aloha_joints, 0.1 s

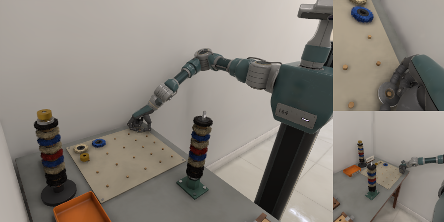R joints 88 100 -113 107 -130 37 -106, 429 -505 -4, 13 18 -98, 77 -64 -1, 21, tips 17 21 106, 17 71 107, 6 44 70, -10 40 62, -21 39 56. Torso joints 590. Base. Camera 922 235 535, -60 -68 -43, -77 64 8
[1.532, 1.740, -1.967, 1.863, -2.277, 0.645, -1.845, 0.22, 0.017, 0.021, 0.106, 0.017, 0.071, 0.107, 0.006, 0.044, 0.070, -0.010, 0.040, 0.062, -0.021, 0.039, 0.056, 0.590, 0.000, 0.000, 0.000]

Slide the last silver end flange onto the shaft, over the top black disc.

[1.537, 1.759, -1.925, 1.883, -2.239, 0.682, -1.887, 0.07, 0.017, 0.027, 0.105, 0.018, 0.063, 0.106, 0.006, 0.044, 0.067, -0.010, 0.040, 0.059, -0.020, 0.039, 0.055, 0.590, 0.000, 0.000, 0.000]
